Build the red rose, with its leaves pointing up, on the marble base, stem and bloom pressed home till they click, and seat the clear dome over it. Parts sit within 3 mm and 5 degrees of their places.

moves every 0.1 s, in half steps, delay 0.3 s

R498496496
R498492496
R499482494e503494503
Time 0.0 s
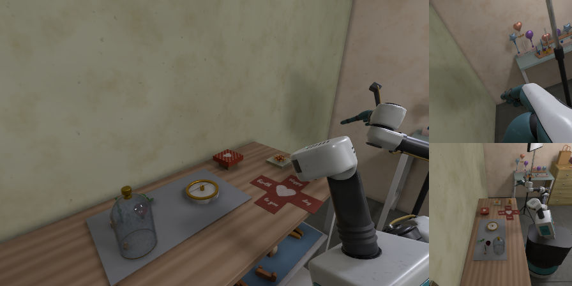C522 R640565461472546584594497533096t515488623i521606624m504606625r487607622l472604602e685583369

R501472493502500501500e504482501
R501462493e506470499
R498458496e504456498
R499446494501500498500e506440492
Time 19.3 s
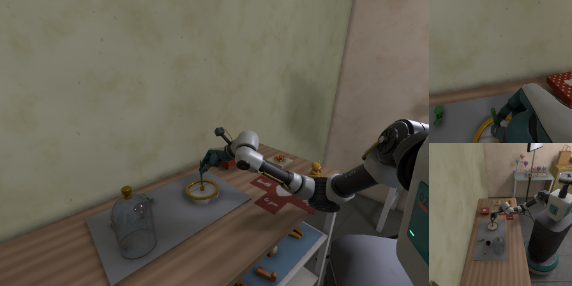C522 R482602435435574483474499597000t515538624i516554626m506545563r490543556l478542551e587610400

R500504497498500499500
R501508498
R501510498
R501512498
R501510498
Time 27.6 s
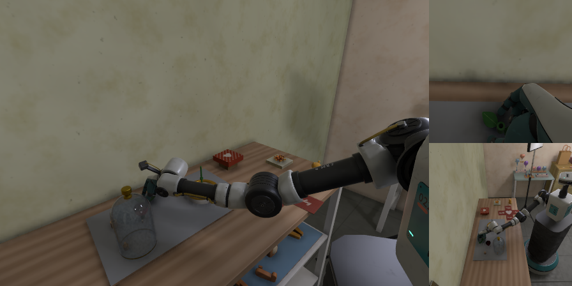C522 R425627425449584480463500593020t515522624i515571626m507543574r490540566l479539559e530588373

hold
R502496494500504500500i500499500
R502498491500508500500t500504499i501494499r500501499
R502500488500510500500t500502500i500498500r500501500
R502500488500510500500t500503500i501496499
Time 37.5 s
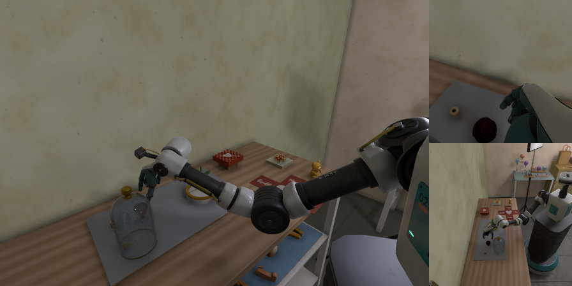C522 R433609405467591477443500582041t515508624i515585625m506544574r490540566l478539560e532594364

R494518492
R498508496
hold
hold
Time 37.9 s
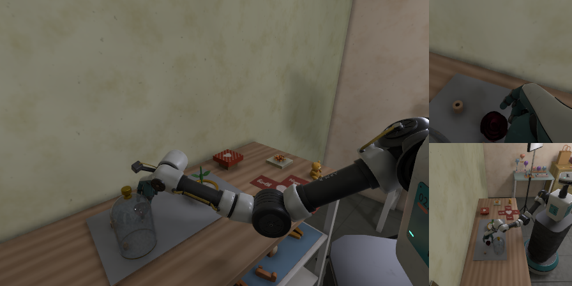C522 R430618403467591477443500582041t515508624i515585625m506544574r490540566l478539560e532594362

Rt500506500i500494500
hold
hold
Rt500504500i500495500
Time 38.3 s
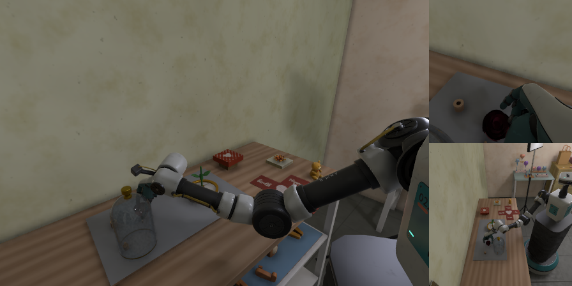C522 R430619403466591477443500582040t515509624i515584625m506544574r490540566l478539560e532594362

Rt500503500i500495500
Rt500503500i500495500
Rt500503500i500495500
Rt500504500i500495500
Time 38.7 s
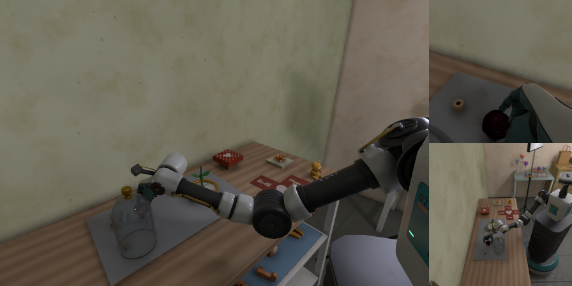C522 R430619403466591477443500582031t515515624i515578625m506544574r490540566l478539560e532594362

Rt501500500i500499500
Rt501505499i501496499m500500499
Rt501510498i501490498m500500497r500500498l501500497
Rt500515497i501486497r500500497
R501494498t500513498m500500497
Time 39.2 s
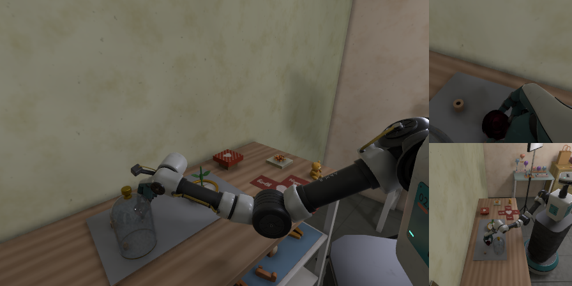C522 R430619403466591477443500582027t515516624i515574625m506544574r490540566l478539560e532594362

R501486498t501514498i502486497m500500497r500500497l501500497
R504472498m500500497r500500497
R515454504500502500500m500500497
R530438514500504500500m500500497r500500497l500500498
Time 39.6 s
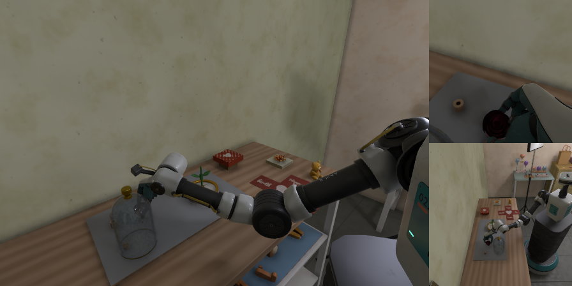C522 R430619403466591477443500582023t515520624i515571625m506544571r490540563l479539557e532594362

R553436530500506500500
R572440541500506500500t501513498i501487498m500500497r500501497l500500498
R584444548500506500500
R586446550500506500500m500500497l500501498
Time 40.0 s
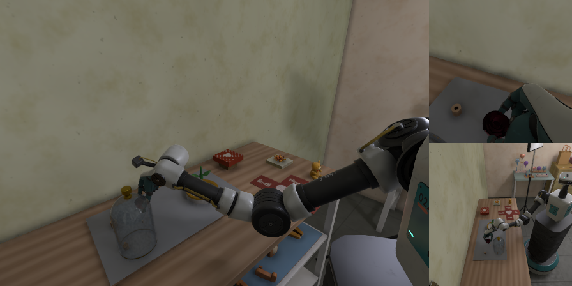C522 R434609405466591477445500583020t515521624i516570625m506544567r490540560l479539554e533595364

R586446550498508499500
R584446548498508499500m500501498r499501499
R584446548501508498500
R586446550501508498500t501514497i502486496r499501499l500501500
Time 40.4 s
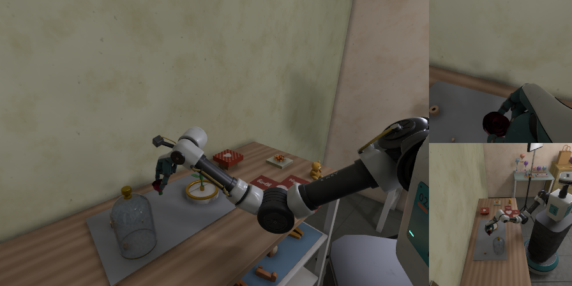C522 R450599415464591479449500586018t515523624i515568625m506544564r491541557l479540552e540600374

R586446550500508500500
R582448549500508500500
R572460541498506499500r500502499
R559476533498504499500
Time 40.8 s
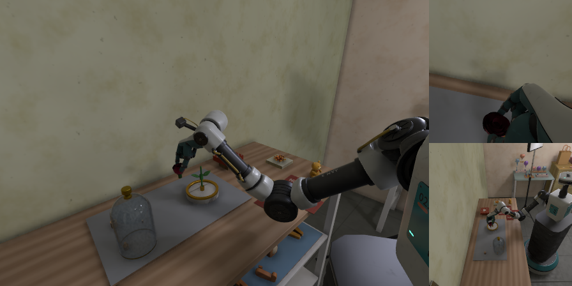C522 R467588426464591481454500589018t515523624i516568625m506545562r490541556l478541551e550600388

R536496519
R515510507500502500500
R503510497
hold
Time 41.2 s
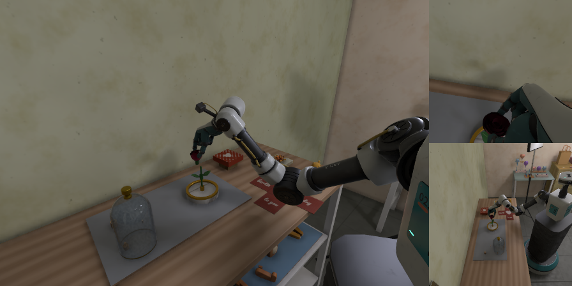C522 R480582434463591482457500591018t515523624i516567625m506545562r490543556l478541551e558598399

hold
hold
R503500500501500498500
R502506501
